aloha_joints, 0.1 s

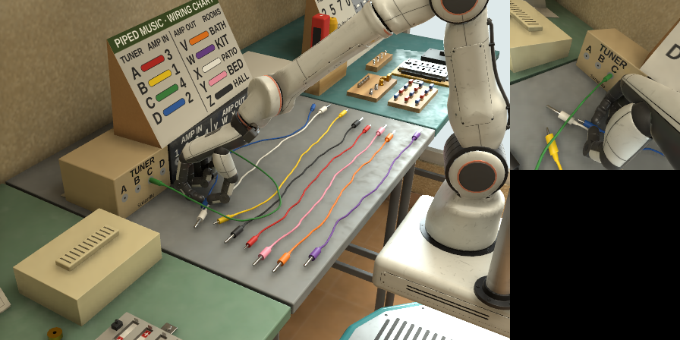R joints -20 8 123 33 15 -33, 566 250 -1, -5 17 -98, 95 32 1, 0, tips 25 48 154, 27 74 156, 9 62 97, -14 58 87, -30 57 78. Torso joints 317. Base. Camera -146 1181 800, 45 -73 -52, -85 -53 0
[-0.341, 0.143, 2.146, 0.571, 0.270, -0.576, 0.00, 0.025, 0.048, 0.154, 0.027, 0.074, 0.156, 0.009, 0.062, 0.097, -0.014, 0.058, 0.087, -0.030, 0.057, 0.078, 0.317, 0.000, 0.000, 0.000]

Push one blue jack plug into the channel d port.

[-0.342, 0.143, 2.145, 0.566, 0.271, -0.570, 0.00, 0.025, 0.054, 0.153, 0.028, 0.068, 0.153, 0.009, 0.062, 0.095, -0.014, 0.059, 0.084, -0.030, 0.058, 0.076, 0.317, 0.000, 0.000, 0.000]
